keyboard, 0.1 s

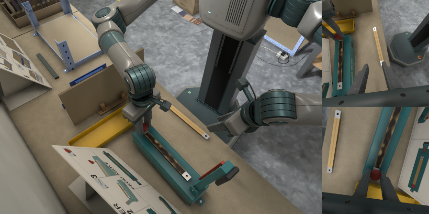R -48 756 439, 0 100 0, -63 0 -77, 28. L 194 679 409, -31 88 36, 76 0 65, 40. Base. Camera 862, 1 82 57, 100 -2 0

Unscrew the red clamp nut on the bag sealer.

R> r1 q8 x28
